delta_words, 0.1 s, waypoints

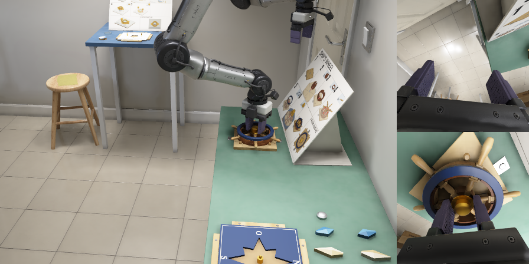R 202 718 1325, 0 100 0, 82 0 -58, 37. L 412 491 1669, 0 100 -1, -62 -1 -79, 94. Base. Camera 770, 0 49 87, 100 0 0

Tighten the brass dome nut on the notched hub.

R up 1 ccw 28 L right 0 B500500500
